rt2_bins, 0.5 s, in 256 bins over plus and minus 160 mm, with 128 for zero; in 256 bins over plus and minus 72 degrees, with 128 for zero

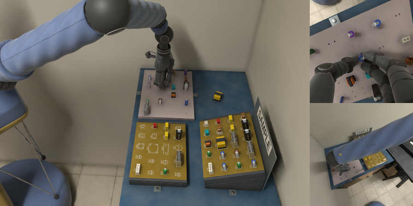R 661 -531 29, 2 2 -100, 97 24 3, 6, tips 0 -16 177, 15 15 178, -15 9 178. Base. Camera -195 -1270 928, 55 50 -67, 68 -73 0

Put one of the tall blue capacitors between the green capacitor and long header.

0 128 128 128 128 128 128 255 128 132 127 128 124 127 128 129 127 128 128 128
